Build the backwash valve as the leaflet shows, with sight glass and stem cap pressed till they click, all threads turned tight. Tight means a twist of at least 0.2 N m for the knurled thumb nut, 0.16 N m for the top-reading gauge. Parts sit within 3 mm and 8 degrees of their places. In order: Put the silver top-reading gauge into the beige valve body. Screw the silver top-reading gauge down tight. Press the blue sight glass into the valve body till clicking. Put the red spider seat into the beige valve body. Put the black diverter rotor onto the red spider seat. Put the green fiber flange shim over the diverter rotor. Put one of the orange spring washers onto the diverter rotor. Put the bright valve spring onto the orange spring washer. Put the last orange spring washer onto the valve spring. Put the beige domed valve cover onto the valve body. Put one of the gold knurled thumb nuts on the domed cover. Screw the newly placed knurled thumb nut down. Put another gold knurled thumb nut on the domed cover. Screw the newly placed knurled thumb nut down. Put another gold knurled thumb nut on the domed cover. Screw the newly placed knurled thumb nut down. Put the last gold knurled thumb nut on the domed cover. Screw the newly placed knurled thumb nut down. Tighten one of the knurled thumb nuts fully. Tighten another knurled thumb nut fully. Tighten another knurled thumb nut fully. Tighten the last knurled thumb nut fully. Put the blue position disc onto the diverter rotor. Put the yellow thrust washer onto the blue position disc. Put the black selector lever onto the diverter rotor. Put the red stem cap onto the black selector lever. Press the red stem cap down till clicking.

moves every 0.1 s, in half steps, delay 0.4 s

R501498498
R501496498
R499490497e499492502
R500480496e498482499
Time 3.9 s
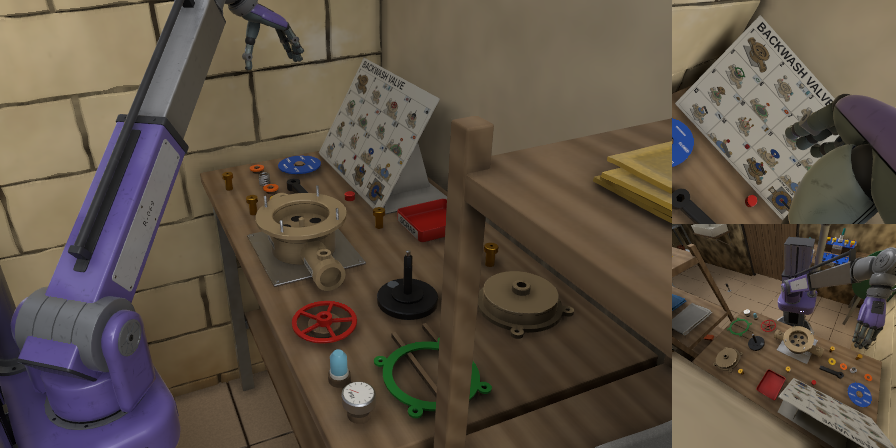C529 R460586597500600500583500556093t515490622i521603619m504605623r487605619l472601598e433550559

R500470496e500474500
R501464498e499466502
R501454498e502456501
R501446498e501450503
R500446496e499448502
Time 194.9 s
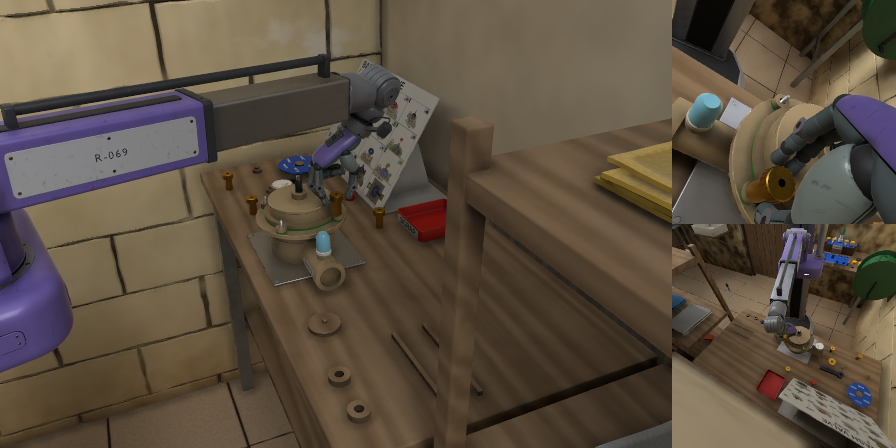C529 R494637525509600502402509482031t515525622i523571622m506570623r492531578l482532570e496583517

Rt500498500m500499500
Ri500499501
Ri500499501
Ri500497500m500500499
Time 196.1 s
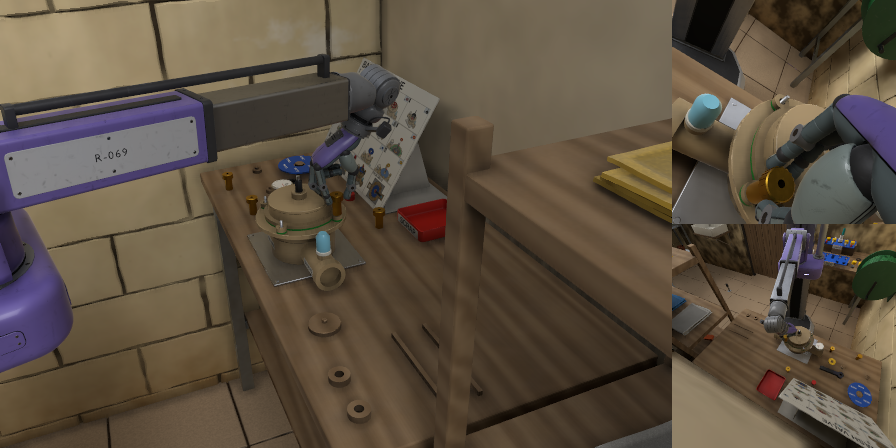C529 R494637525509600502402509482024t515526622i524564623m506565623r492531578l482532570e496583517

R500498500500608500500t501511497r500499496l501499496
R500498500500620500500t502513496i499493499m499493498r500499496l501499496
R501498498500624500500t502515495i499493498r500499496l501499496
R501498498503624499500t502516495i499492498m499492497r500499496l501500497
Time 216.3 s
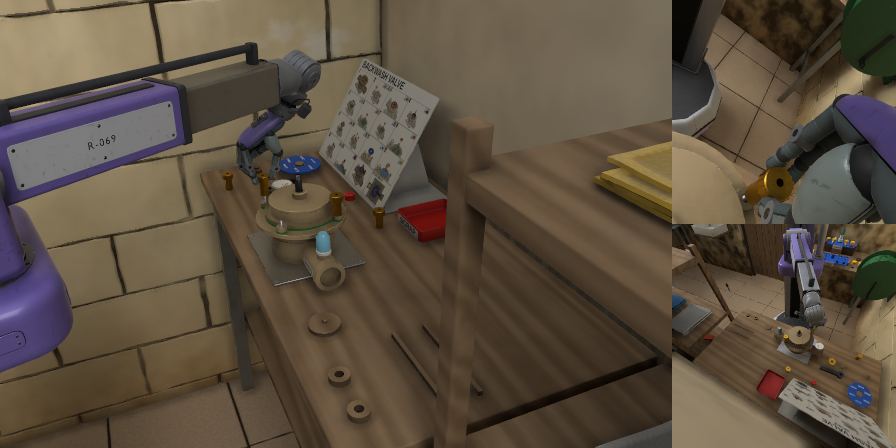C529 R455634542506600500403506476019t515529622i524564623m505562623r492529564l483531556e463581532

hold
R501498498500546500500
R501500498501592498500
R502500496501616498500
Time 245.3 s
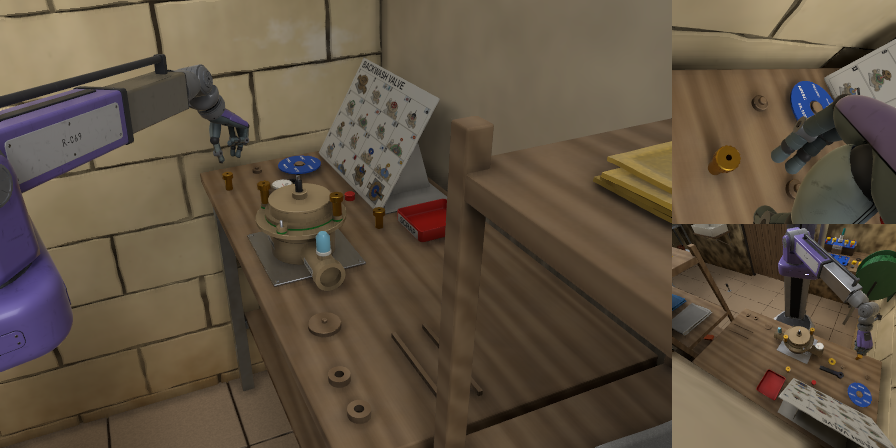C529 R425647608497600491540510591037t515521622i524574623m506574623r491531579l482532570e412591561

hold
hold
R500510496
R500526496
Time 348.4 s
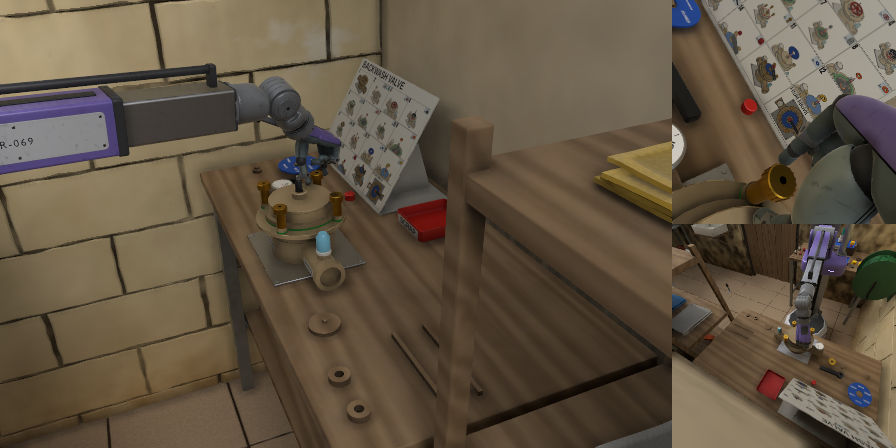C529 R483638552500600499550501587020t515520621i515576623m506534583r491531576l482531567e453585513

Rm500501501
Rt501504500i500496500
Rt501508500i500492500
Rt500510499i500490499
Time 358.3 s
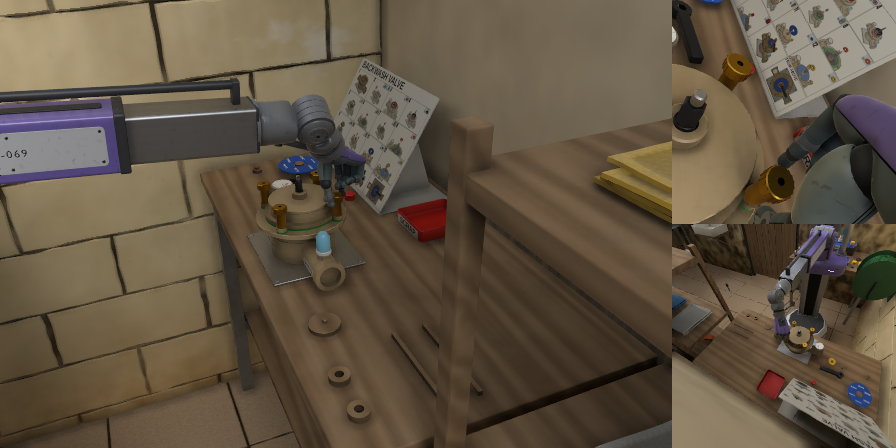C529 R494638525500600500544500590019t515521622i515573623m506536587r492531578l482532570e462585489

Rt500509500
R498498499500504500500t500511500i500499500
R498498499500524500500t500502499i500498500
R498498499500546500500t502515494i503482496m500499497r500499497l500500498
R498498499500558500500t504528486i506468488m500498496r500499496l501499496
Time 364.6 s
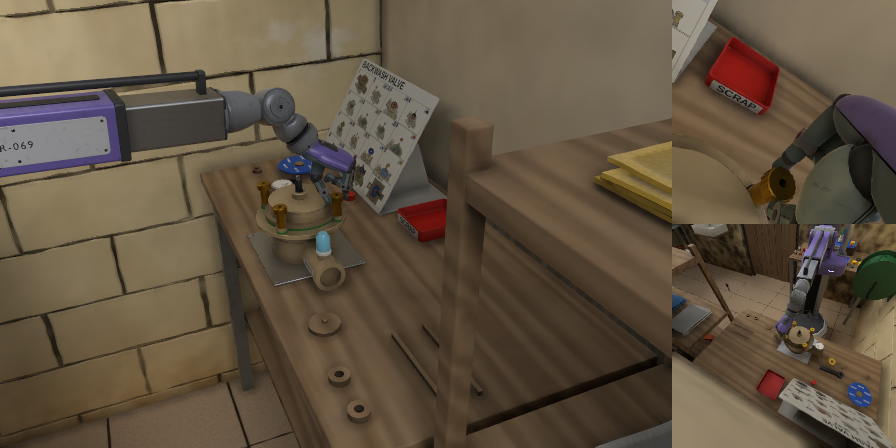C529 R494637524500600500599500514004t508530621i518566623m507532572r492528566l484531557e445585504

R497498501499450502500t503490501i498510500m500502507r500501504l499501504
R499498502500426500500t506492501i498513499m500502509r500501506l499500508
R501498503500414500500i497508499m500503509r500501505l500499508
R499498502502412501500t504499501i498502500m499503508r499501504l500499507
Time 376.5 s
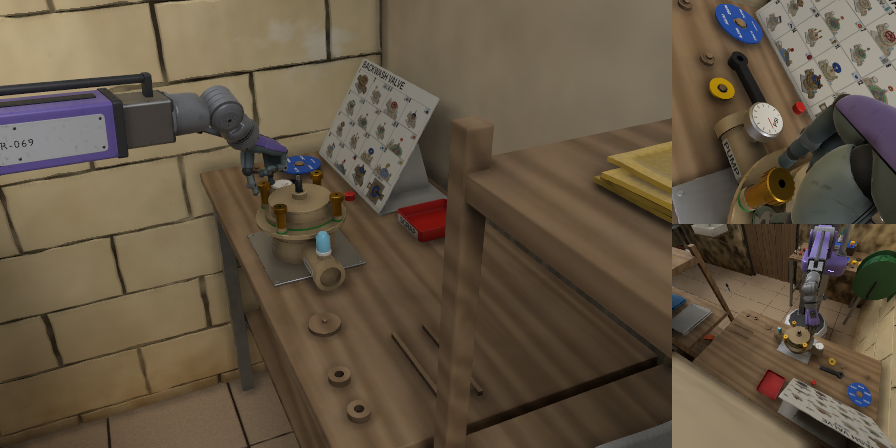C529 R456637542500600500554500584019t515521622i515574623m506536586r491531578l482532570e423584503

Rt502517493i503481495m500499497r500499497l501500498
Rt504532484i506465487m500498496r500499496l501499496
Rt506539478i509458479m500498496r500499496l502499496
R499498497500512500500m500498496r500499496l502499496
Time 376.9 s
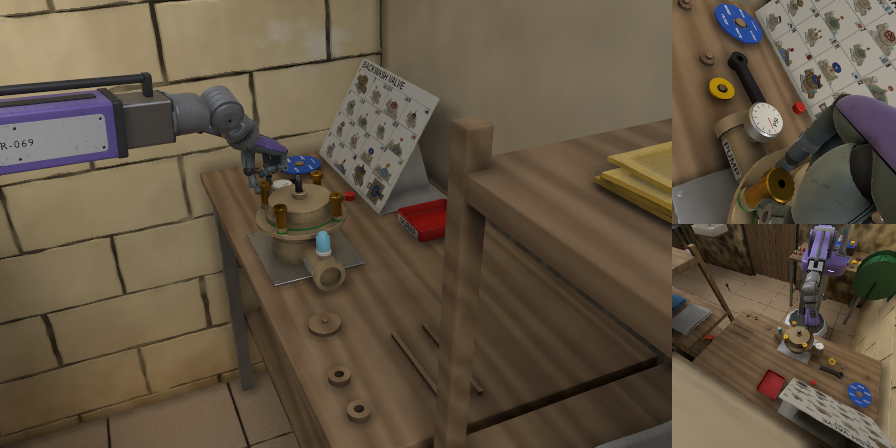C529 R456637542500600500554500584008t515528623i515566623m506536587r491531578l482532570e423584503

R500498496500536500500t506540478i509458479m500498496r500499496l501500496
R502498496500556500500i509458479m500499496r500499496l501499496
R503498495500562500500m500499496r500499496l501499496
R503498493500562500500t510539477m501499496r500499496l501500496
R504498491500564500500t513539477m501499496r500499496l500500497
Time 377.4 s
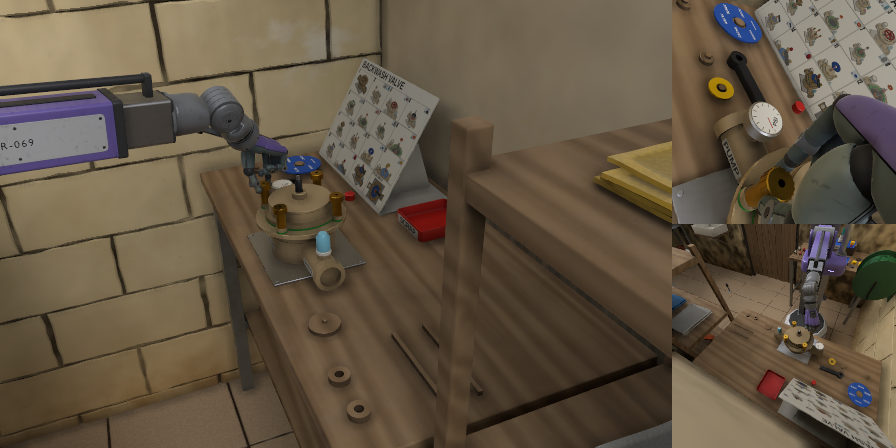C529 R456637542500600500559500581004t514530621i516564622m506534582r492530574l483531565e421585503

R505498489498552499500m500499496r500499496l500500498
Rt518539478m500499496r500499496l500500498
R501498494498508499500
R496498498500502500500t516536479m500500497r500500497
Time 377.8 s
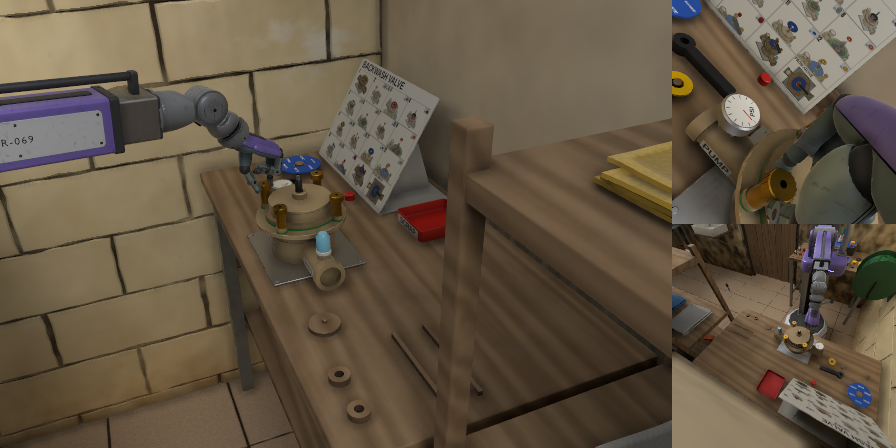C529 R456637542500600501586500550002t506531620i517563622m507532577r492529570l484531560e414584510

hold
R495496506
Rt510527486i506470487
Rt504510497i502489497r500500499
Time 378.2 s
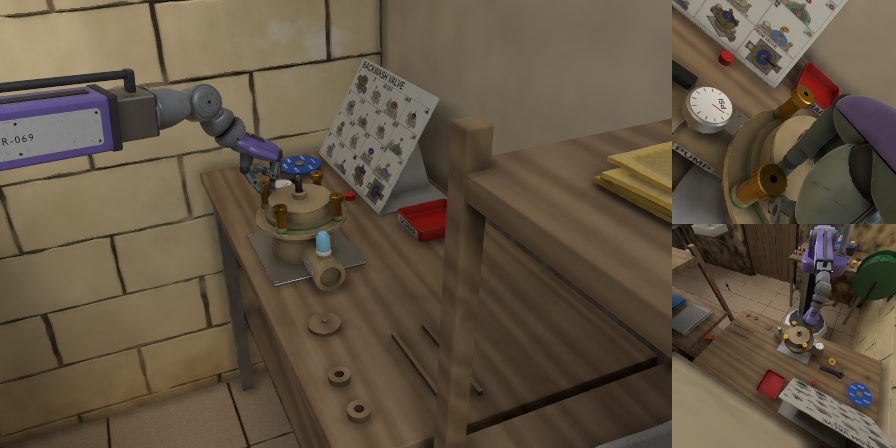C529 R457638540500600500594500534000t511534620i516560622m507531573r492528566l483531557e413585511

R494498508t500500499i500501500m500500501r500500501
Rt501500500r500500501
R496498505500498500500t501500500i500499500r499500500
Rt502500500i500498500r500500499
R497498501499492502500t503499500i501500500
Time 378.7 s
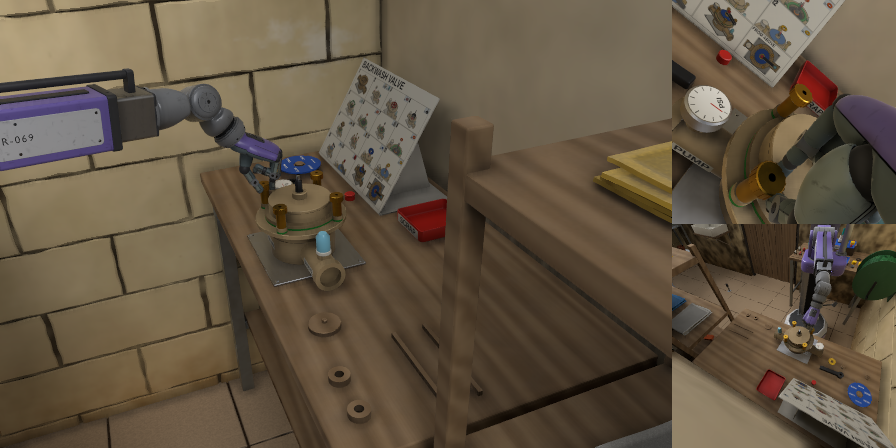C529 R457637540500600500594500533000t510534620i516562622m507532571r492528566l483531557e412585511

R498500504499464502500t504492500i500506500m500501503r500501503l500500502
R498500504502434501500t506488501i500511500m500500506r500500505l499500508
R499498502502418501500t507488501i500512499m500502509r499502508l499500507
R497496501502414501500t503495501i499506500m500502506l499502507
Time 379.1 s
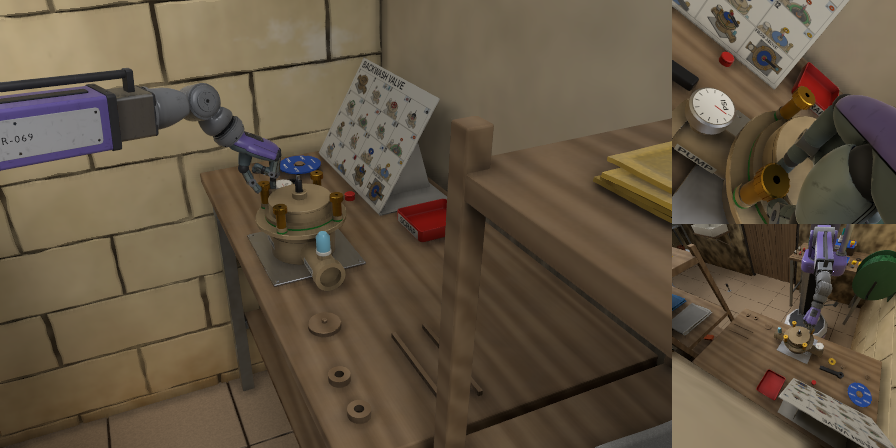C529 R456637541500600500594500534002t509531620i515565623m507532572r492528566l483531557e412584511

R497496501502412501500t501500501i500501500m499503508r500502505l500501506
R497498501503418499500t499502501i500497501m499503506r500501503l500501506
R498498499503446499500i500497500m500501503r500501503
R499498497502476501500m500501502
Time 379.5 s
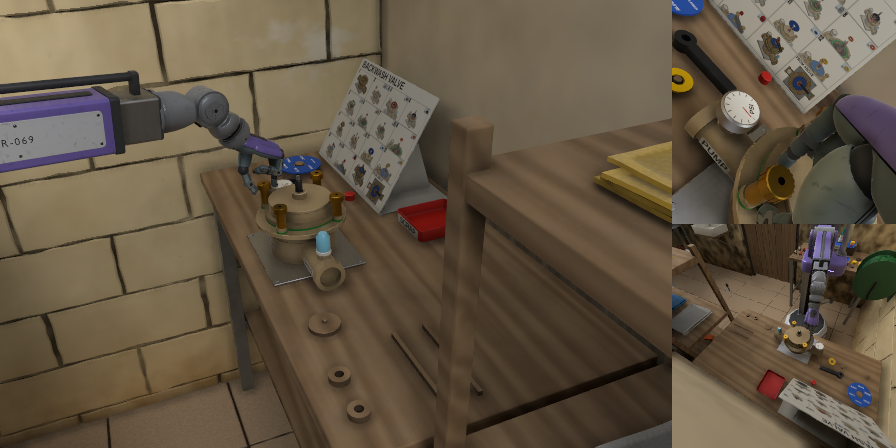C529 R456637542500600499570501571020t515519621i515577622m507533579r491529573l482530563e420584504

R499498497l500501502
Rm500501502
hold
Rt500503500i500499500
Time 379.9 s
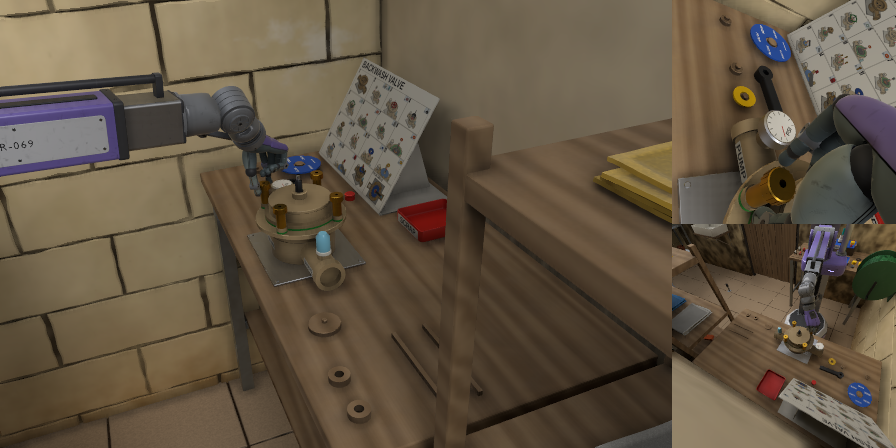C529 R455637542501600500531500595020t515521622i515575623m506536585r491531578l482532569e429585501

Rt500507500i500495500
Rt500510500i500492500
Rt500511500i500491500
Rt500505499i501491499
Rt501508497i501495499m500500499r500500499
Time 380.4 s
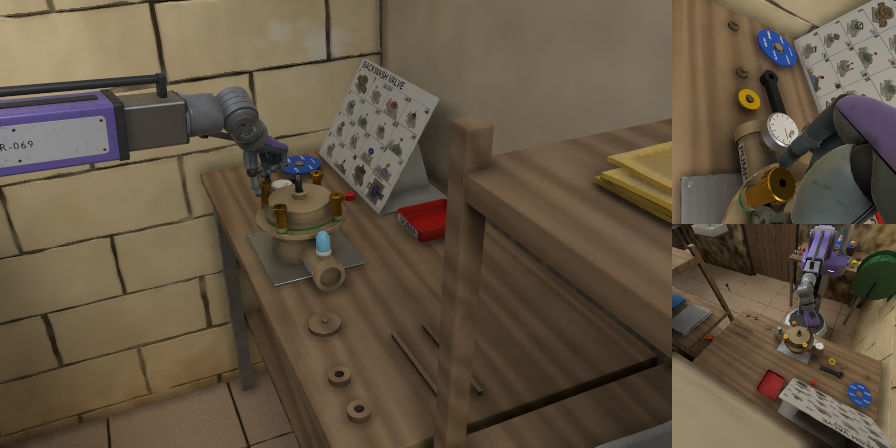C529 R456637542500600500530500595018t515522622i515574623m507536587r491531579l482532570e429585501

Rt503524489i504478493m500498496r500499496l501500497
Rt505539479i506463484l501499496
R501498498500512500500t505541476i507459480m500498496r500499496l502499496
R503498499500536500500t504534482i505466486m500498496r500499496l502499496
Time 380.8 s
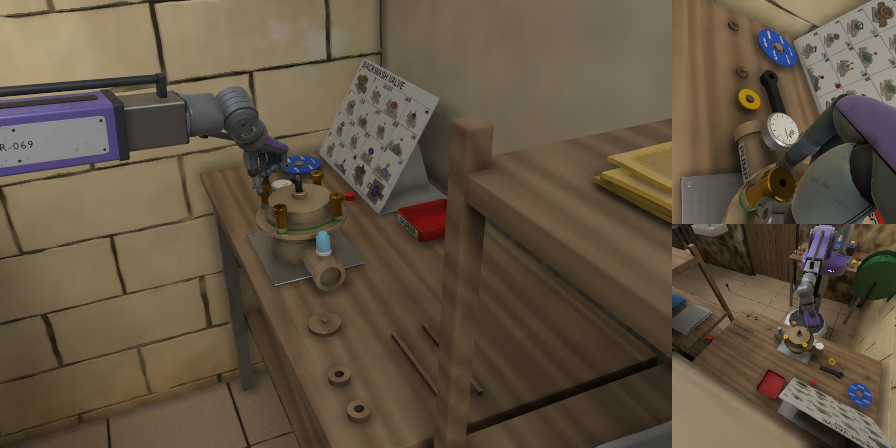C529 R455637542500600500530500595008t515528623i515567623m507536587r491531579l482532570e429585501

R503498499500554500500t504533484i504467487m500498496r500499496l502500496
R503498497500562500500t506537480i505463484m500499496r500499496l501499496
R507498494498564499500t509540476i506460480m500499496r500499496l501499496
R505498494499564497500t511540476m500499496r500499496l500499496
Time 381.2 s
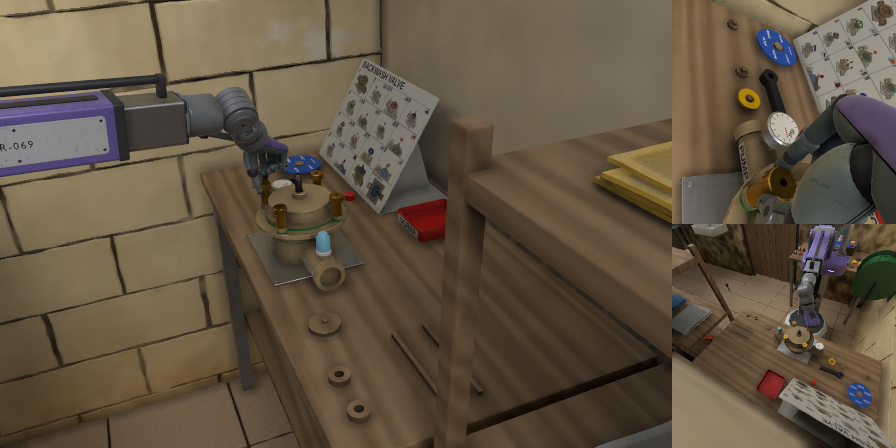C529 R455638542500600500535500594004t515531621i517565622m507534583r491530575l483531566e427585501

R504496495499550497500t511537480i505464484m500499496r500499496
R503496495501526498500t514540476i506460480m500499496r500499496
Rm500499496r500500496l500501499
Rm500500497r500500496l500501499
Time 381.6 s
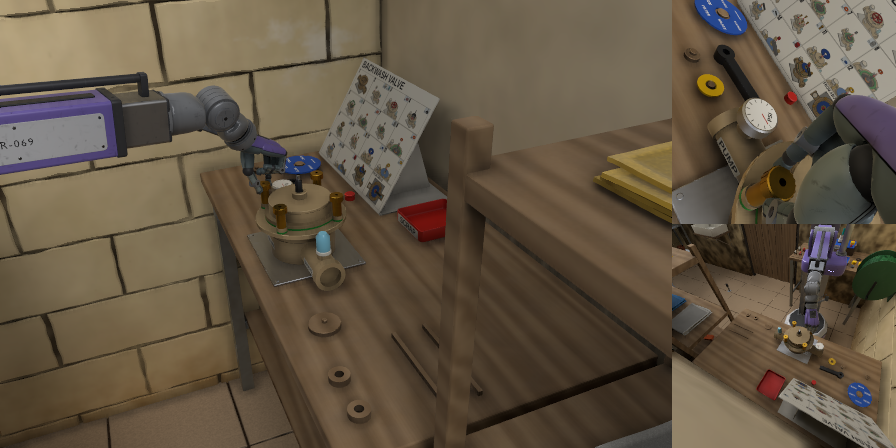C529 R456638542499600500571501570003t510531621i518564623m507533578r492529571l484530561e418585505

R503496495498502499500t517540476m500500497l500501499
Rt513536479i506465484m500501498r500500497
Rt512539476i508462481m500501498r500500497
Rt509532484i505470488r500500498
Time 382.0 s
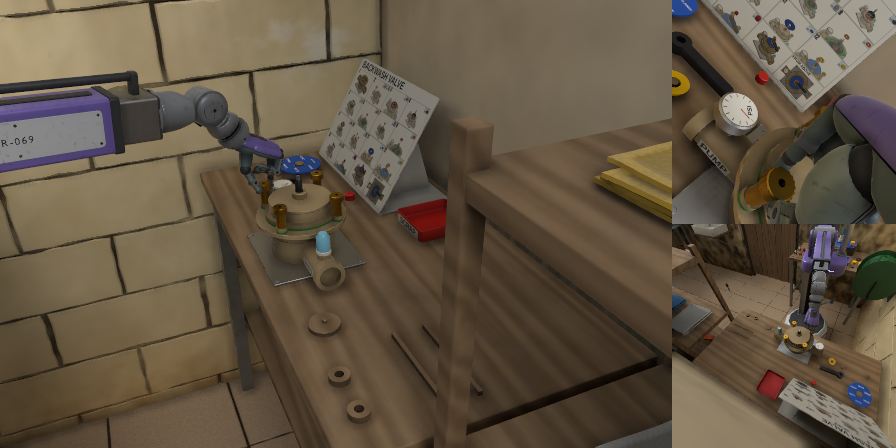C529 R456638541500600501582500558001t510531621i517564622m507531573r492528567l483530558e416585506

Rt503512496i501489497m500500501r500501500
R497498501t500499500i501500500m500499501r500500501
R497498501500498500500i500501500
Rt501500500
Rt501500500i501500500
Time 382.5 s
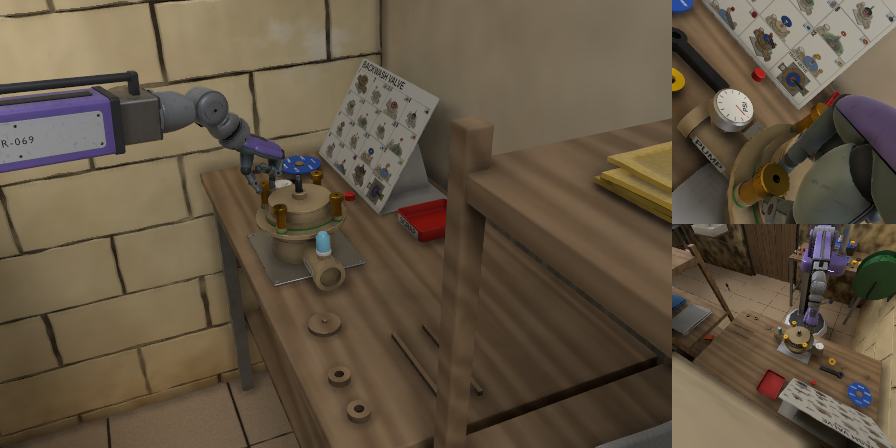C529 R457637541500600500582500557002t513531621i516564622m507533570r492528565l483531556e416585507

R498498499502494501500t502498499i501502500
R497498503502470501500t502493499i500508500m500501503r500500503l500499504
R493498506500450500500t503490500i499512501m500501506r500501506l499500505
R497498503500460500500t502493501i499509501m500503512l499501510
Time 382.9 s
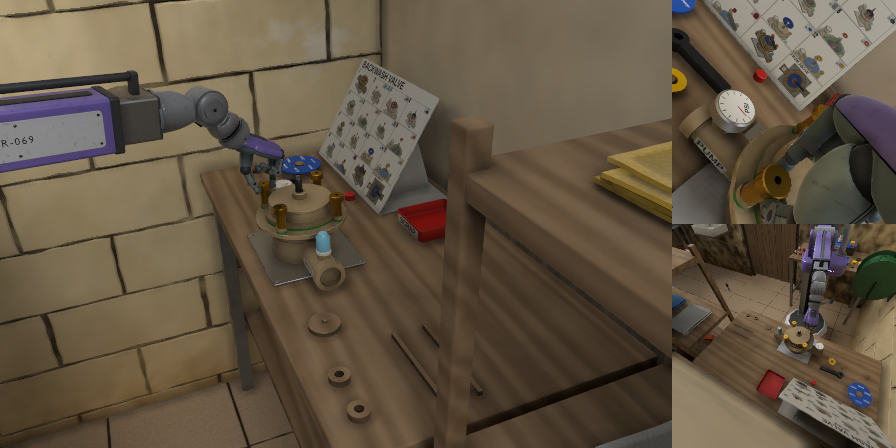C529 R456637541500600500582500558005t512529622i516566622m507532571r492528566l483531557e416585507

R498498499500482500500t501497501i499504500r500500505
Rt500501501i499499500r499501503l500500506
Ri499498499m499501503r499501503l500501502
Rt500501500i500497500m499501503r500501502l500501502
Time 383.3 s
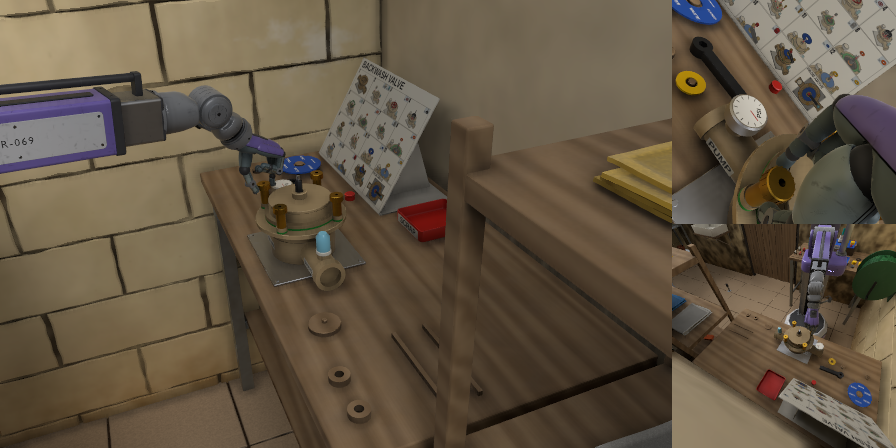C529 R455637542500600500567500574018t514521621i516576623m507532575r492529570l483531561e420585504

Rr500501503l500501502
Rt500504500i500493500m500501503r500501503l500501503
Rt500507500i500491500
Rt500510500i501489499m500501501
Rt500511500i500494500
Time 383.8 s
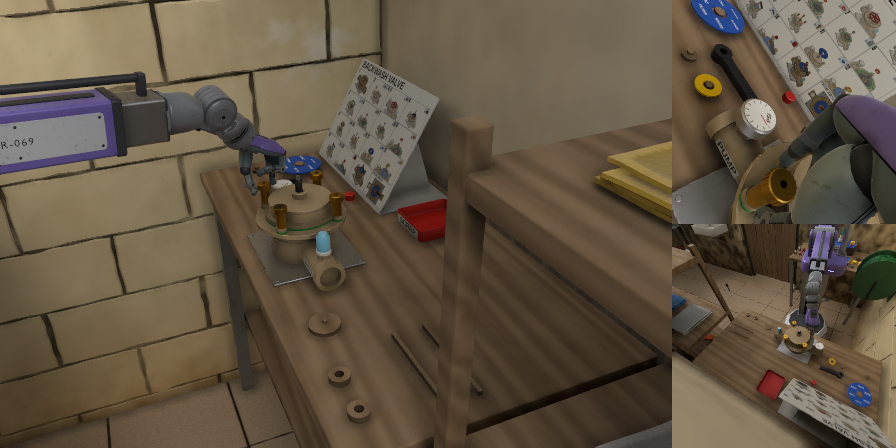C529 R455637542500600500564500577019t515521622i515575623m506535585r492530576l482532568e420584504

Rt500501500i500501500l501500501
Rt502515494i502484496m500499498r500500498l501499499
Rt504530485i506467488m500498496r500499496l501499496
Rt506541476i509456478m500498496l502499496
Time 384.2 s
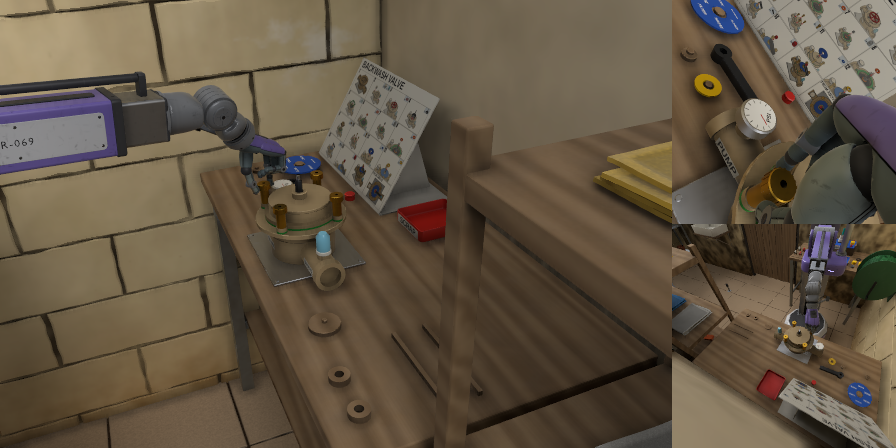C529 R455637542500600500564500577009t515527622i515566623m506536587r491531578l481533570e420584504

R501498498500512500500i509458479m500498496r500499496l502499496
R502498496500536500500i509457479m501498496r500499496l502500496
R502498496500556500500m501499496r500499496l501499496
R503498495500562500500m500499496r500499496l501499496
R506498492500564500500i508456478m500499496r500499496l500499496
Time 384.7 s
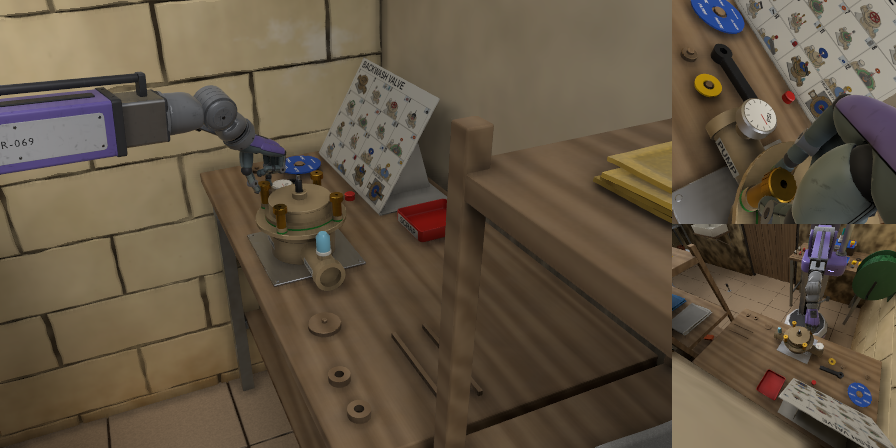C529 R455637542500600500566500575004t514530622i516564622m506534583r492530575l483531566e419585504

R507498490498564499500t510538478m500499496r500499496
R505498489498552499500i507457478m500499496r500499496l500500498
R506498487498528499500t514539477m500499496r500499496l500501498
R504498486t516538478i505461480m500500496r500500496
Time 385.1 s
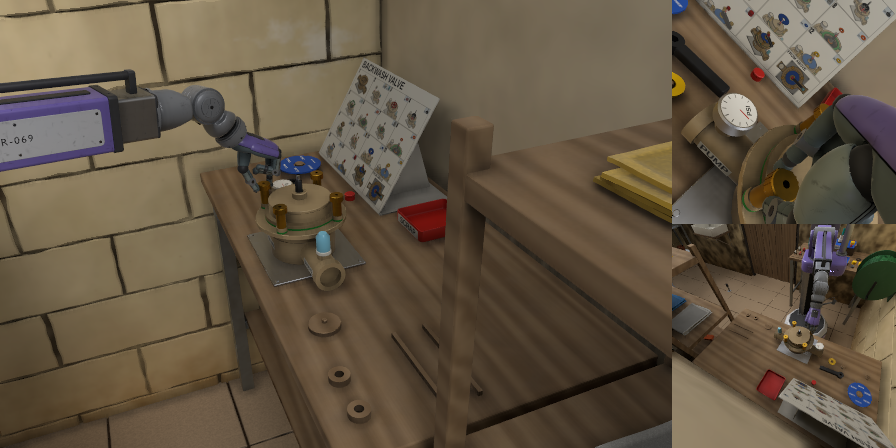C529 R455637543499600501590500544002t510531621i517564623m507533578r492529571l484530561e413585510

Rt513535482i504464483l500501499
Rt512533483i503466484m500501498r500500497
Rt509526489i501474490r500500498
Rt504509498i500491498r500500499
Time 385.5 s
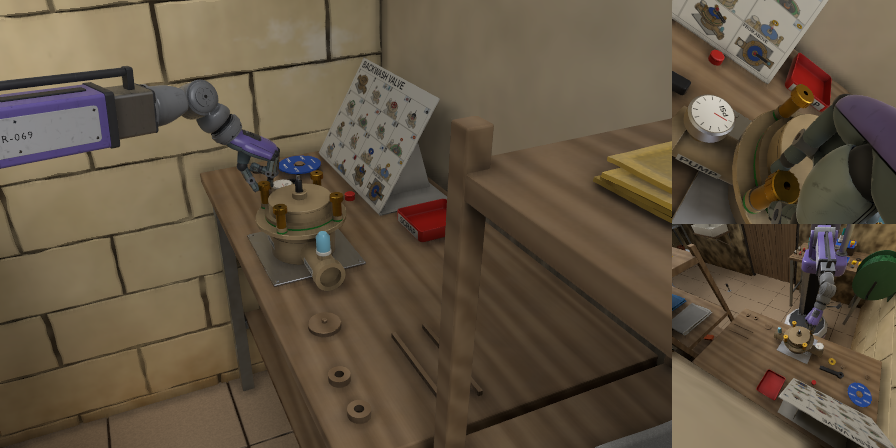C529 R455637543500600501597500523001t507530621i519561622m507532572r492528566l483531557e411585515

Rt501500500i499500500m500499501r500500501
Rt500499500i498500500
Rt498500499i499500500
Rt498500499
Rt499498499i499501500
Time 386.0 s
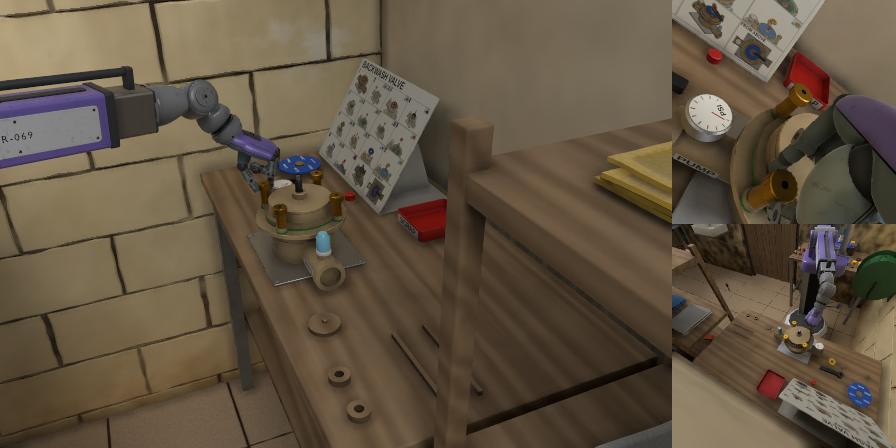C529 R456637542500600501598500522004t509529621i520563623m507532571r492528565l483531557e411584515

Rt502494500i498506500m500501505r500500503l500500502
Rt505492501i498511500m500502509l500499506
Rt507495501i497510499m500504510r499502506l500499508
Ri498504500m500503509r499502506l499501508
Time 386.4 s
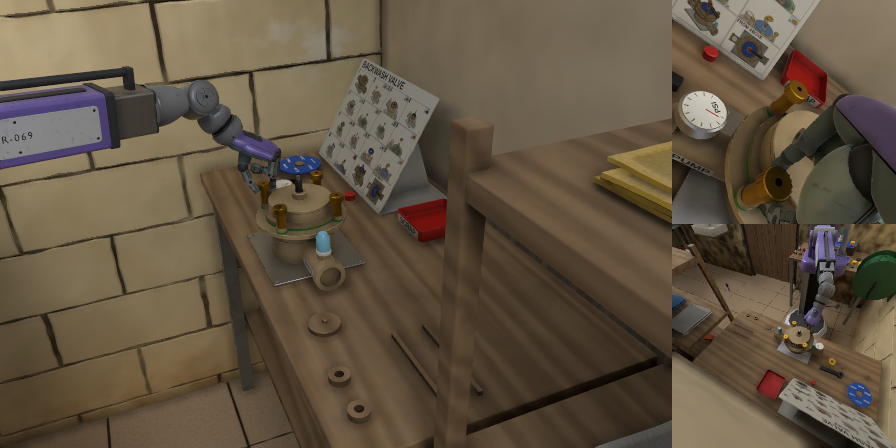C529 R456637541500600500598500522006t506528620i519565623m507531572r492528566l483531557e411584515

Rt503500501i498499500m499503506l500501505
Rt502500501r500502504l500501503
Rm500501502r500501503l500501502
Rr500501503l500501502
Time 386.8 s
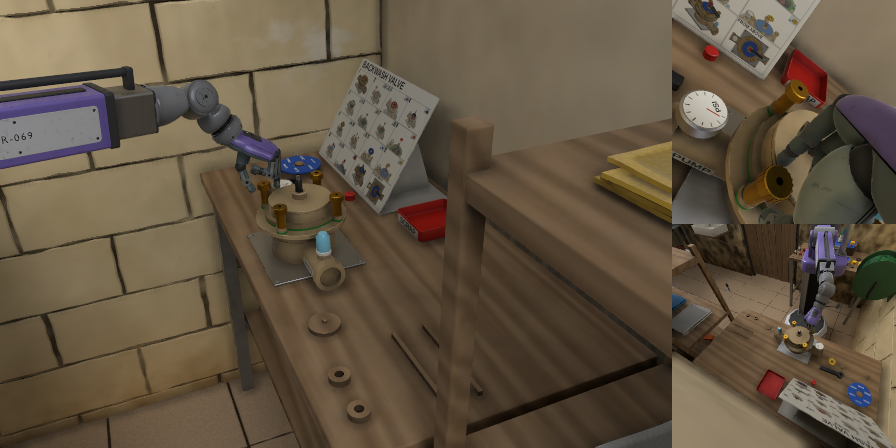C529 R456637541500600500598500522019t513521621i516576623m507535582r492529573l482530564e411584515

Rm500500501l500501504
R499494497
R499482497
R499470497
R501464498
